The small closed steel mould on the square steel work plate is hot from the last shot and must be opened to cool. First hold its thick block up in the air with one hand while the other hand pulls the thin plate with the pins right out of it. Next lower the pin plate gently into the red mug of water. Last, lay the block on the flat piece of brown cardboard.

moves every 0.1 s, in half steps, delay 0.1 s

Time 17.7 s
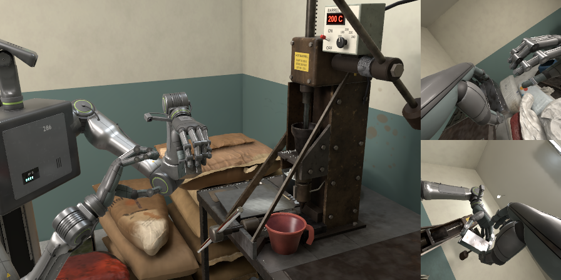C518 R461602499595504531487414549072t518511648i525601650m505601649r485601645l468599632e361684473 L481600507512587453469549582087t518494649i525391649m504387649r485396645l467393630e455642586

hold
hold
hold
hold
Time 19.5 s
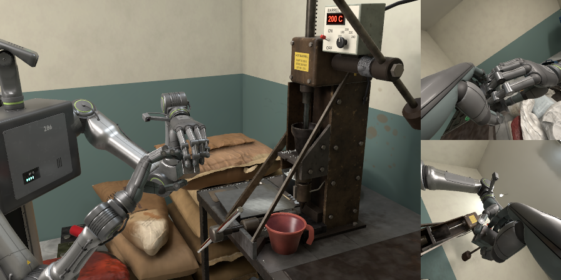C518 R477603505595504532487414550049t518522648i525591650m505588649r485588645l467596630e373680482 L481598504513586451470550581087t517494648i525392649m504388649r485396645l467393630e454641583

Rt500510500i500489500m500490500r500489500l500490500
Rt500498500i500489500m500490500r500489500l500489500
Rt500501499i500495499m500498499r500499500l500489500
Rt501520495i500492497m500496498r500496499l500492500
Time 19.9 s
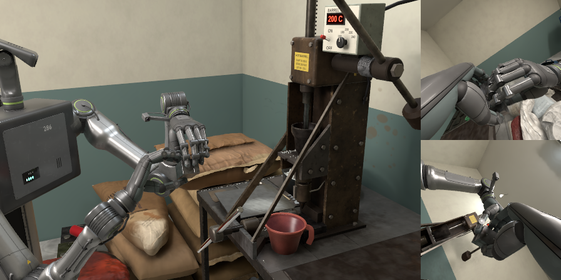C518 R477602505595504532487414550037t518524649i525579650m505578650r485578646l467583630e373680482 L481598504513587451470550581087t517494648i525392649m504388649r485396645l467393630e454641583

Rt503540487i499486494m500494496r500495498l500495500
Rt505549481i499477492m500488495r501493498
Ri499477492l501497500
R497498501500500500500i499476492m501487495
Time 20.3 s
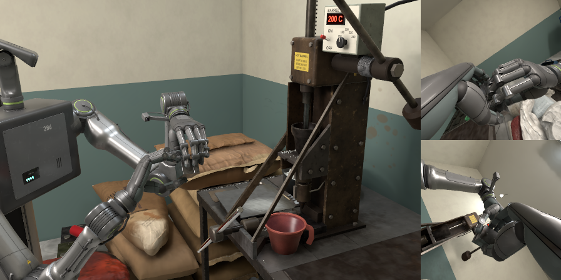C518 R477603505595504531487414550033t519528648i525579649m504579649r485579645l467578630e373680482 L480598504513587452470550581087t517494648i525392649m504388649r485396645l467393630e454641583

Rl501496499
Lt503452491
Rt504546481 L496496502t502463496i500520500m501513499
Lt501487500i500507500m500504500
Lt500501500i500499500m500499500
R496494502 Lr500499500l500499500
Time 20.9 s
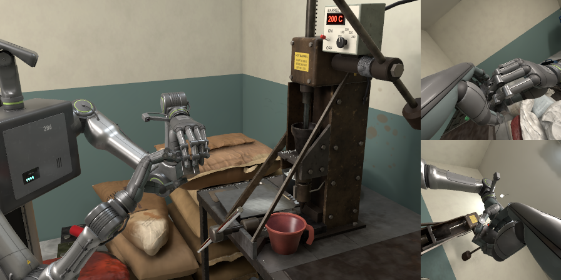C518 R477603505595504531487415551033t519528648i524579649m505579649r485579645l467577630e373680482 L481599504513587452470550582088t517495648i525391649m505387649r485396645l467393630e454641583

Rt500546482r500494498l500499500 Lt500499500i500498500m500499500r500498500l500498499
Lt500498500m500498500
Rt494546481i501475491m500491496r500499500 Lt499500500i500497500m500496500r500496500l500496499
Lt500505500i500493500m500493500r500491500l499492497
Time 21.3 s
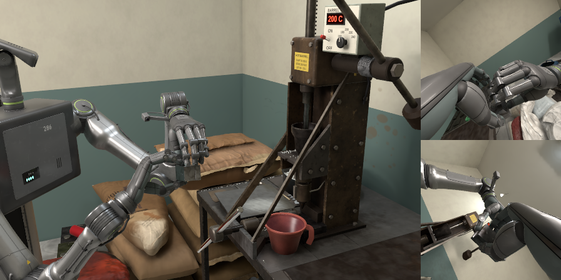C518 R477603505595505531488414550032t525528648i523579649m505576648r485573644l468574629e373680482 L480598504513586451471550581093t517499648i525390649m505386649r485394645l468395630e454641583

Lt500511500m500491500r500487500l500491496
Rt493546481r500498499 Lt501512499i500494500m500493500r500488500l499489495
Lt501506499i500496500r500492500
Li500496500
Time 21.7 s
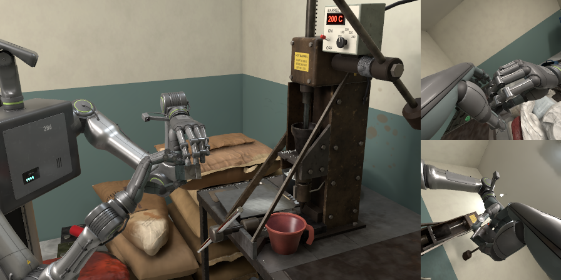C518 R477603505595505531488414550033t525527648i526579649m505576648r486574644l468574629e373680482 L480598504513586451470550581113t517510648i525382649m504377650r485381645l468384626e454641583

Rt492547481m501491497 L498492506t500499501
L510470525496502499500m500501500
R497492501500500500500 L521446545491502499500m500502500
R495486497509500504500 L523450549478506497500
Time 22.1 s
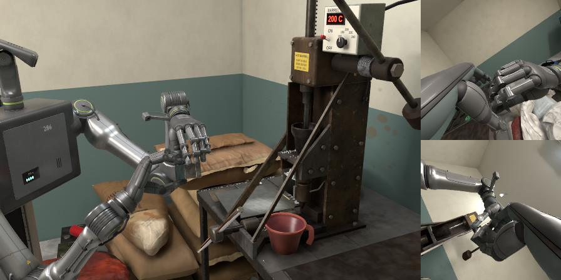C518 R477603505595505531488414550033t522527648i526579649m505577649r485575644l468574629e373680482 L481597505513586451471551581114t518510647i525379650m504376649r485378645l467379624e455640584

R496478492518502509500 L518472538466508497500
R493472486529502514500t493547481i498477492 L509498523461510498500
R493470481534504518500 L504506512458508499500
R492470480537504517500 L499506509460508500500
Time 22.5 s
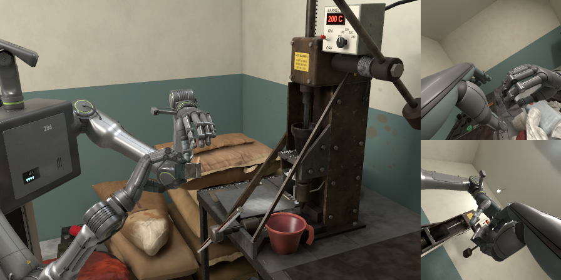C518 R477601504595507531493409541033t522527648i525579649m505577649r485575644l468574629e372680482 L485591511512577437475564573114t518510647i525380650m504378649r485378645l467379624e460641598

R492466480537504517500 L496504507458506501500
R490466482536504519500 L493502507460504502500
R490466482536504519500t493547481 L488502507460504502500
R492468480536504519500 L484500506460502502500
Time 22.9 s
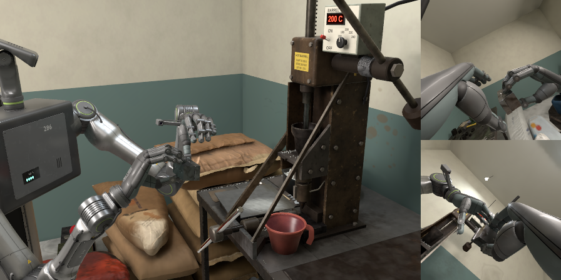C518 R476597500594512532506402520033t520527648i524578649m505577649r485576644l468574629e373680483 L485591512509559420477579556114t518510647i525380650m504378649r485378645l467379624e454652606

R492466480537504517500 L481498504459502504500
R492466480537504517500 L478494505459500504500
R492468480537504517500 L476490503460498502500
R492472483531504515500 L478490505466498501500
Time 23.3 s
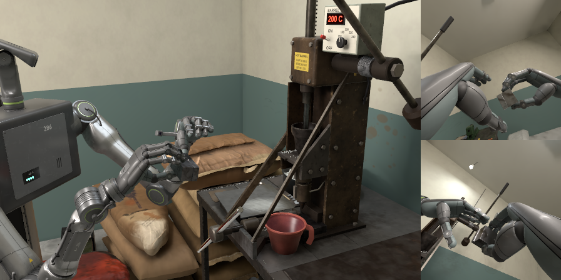C518 R476593496593516533518402497033t517526648i524577649m505577649r485577645l468574629e374679484 L482590512506538408476590536114t518510647i525380650m504378649r485378645l467379624e446663607

R494478487522502510500 L483490503474498502500
R496484492514502504500 L489494502484498502500
Rt500548481i500480493 L492494502
hold
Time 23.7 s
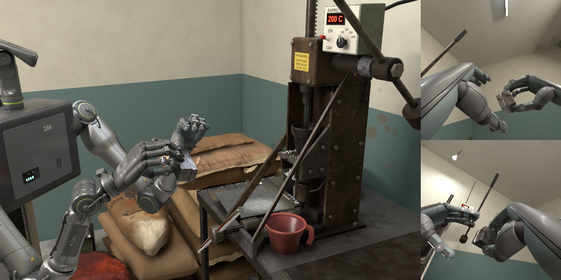C518 R475591494592519535526405481033t515526648i524577649m505578649r485578645l468574629e376678483 L480588513508522403474595519114t518510647i525380650m504378649r485378645l467379624e438670605

hold
R494492501497500498500
R494492501
Rt502548481
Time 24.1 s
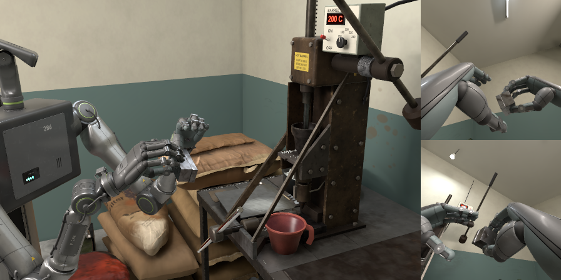C518 R475590494592518535526406480033t515526648i525577649m505578649r485578645l468574629e376678483 L480588513508521403474595518114t518510647i525380650m504378649r485378645l467379624e437671604

hold
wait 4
Lm500502500
Rt503548481 Li498498499m500521497r500509501l500502501
Lt500502500i496497499m501552481r500544493l502523507
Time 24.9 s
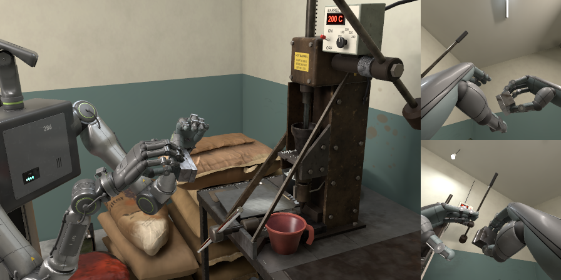C518 R475590493592519535526406481034t515526648i525577649m505578649r485578645l468574629e376678483 L480588513508521403474595519113t518510647i525380650m504380649r485378645l467379624e437671604

Li494496498m502563453r502567467l507559496
Lt500502500m503543447r503559438l509570464
Lm502517462l505545444
Lr501506473
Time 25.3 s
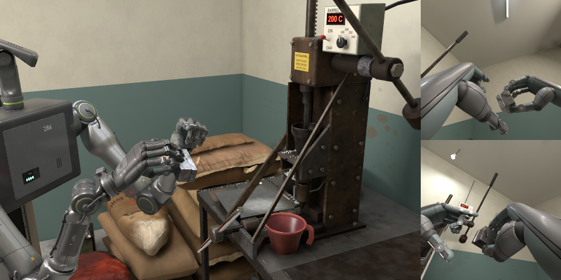C518 R475590493592519535526406481034t516526648i525577649m505577649r485577645l468574629e376678483 L480588513508521403474595519082t518513647i519379649m507447598r488452597l474451604e437671604

Rt503548481 Lm500501495l500499480
Lm500500498r500500497
Lr500499495l501500497
hold
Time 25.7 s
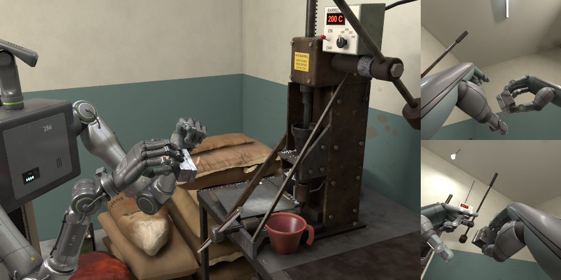C518 R475590493592519535526405481034t517526648i525577649m505577649r485577645l468574629e376678483 L480588513508521403474595519081t518513647i519380649m507448589r488453582l475454572e437671604

Lr500500498
Lr500500499
Rt504548481m500491496r501494498
hold
hold
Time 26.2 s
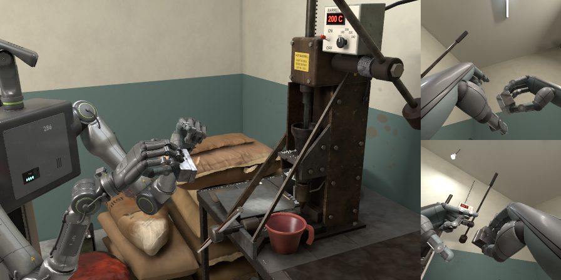C518 R475590493592519535526405481034t517526648i525577649m505577649r485577645l468574629e376678483 L480588513508521403474595519081t518513647i519380649m507448589r488452579l475454571e437671604

hold
R496492502499500497500
hold
hold
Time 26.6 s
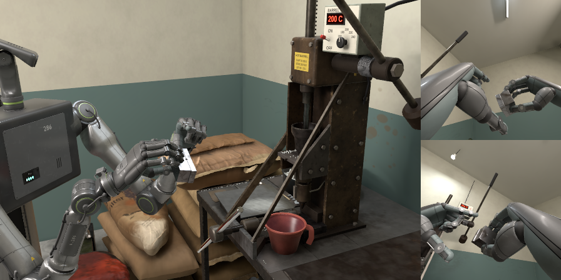C518 R475590494592518535526405481033t518526648i525577649m505577649r485576644l468574629e376678483 L480588512508521403474595519081t518513647i519380649m507448589r488452579l475454571e437671604

hold
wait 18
L497500491t500494501i499502500
L494504480500498500500t500490501i499505500
L496510466501496498500t500488501i500507500
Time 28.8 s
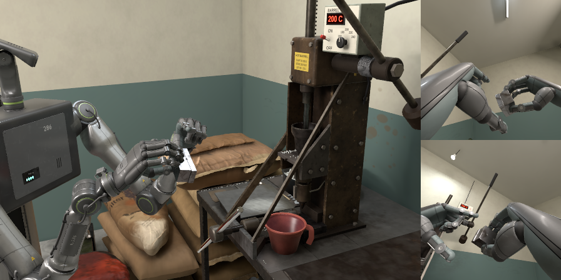C518 R475590494592518535526405481033t518526648i525577649m505577649r485576644l468574629e376678483 L480588512508521403474595518076t518509648i518383650m507448589r488452579l475454571e437671604

L497512457t500489500i500506499
L498514453501496498500t500490500
L498512453t500490500i500505499
L499508461t500489500i500507500
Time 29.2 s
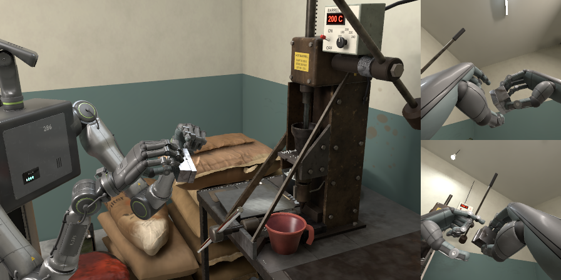C518 R475590494592518535526405481033t518526648i525577649m505577649r485576644l468574629e376678483 L480591504510521403474595518057t518495648i518392650m507448589r488452579l475454571e433672596

Rt501549481m500492497r500496499 L499504473t500489500i500509500
L497500486t500490500i500510500
L498498496t500490500i500510500
Lt500491500i500510500
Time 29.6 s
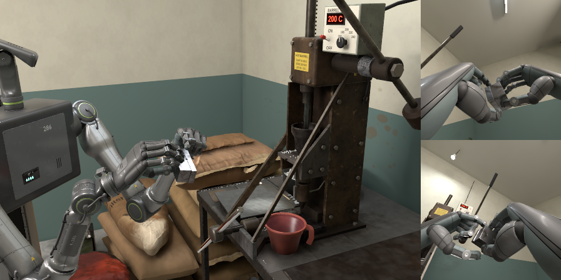C518 R475590493592518535526405481033t518526648i524577649m504577649r485576644l468574629e376678483 L480592499511522403474595518039t518482648i518403650m507448589r488452579l475454571e430672590

Lt500491500i500511500
Lt500491500i500511500
Lt500490500i500511500
Lt500494500i500511500
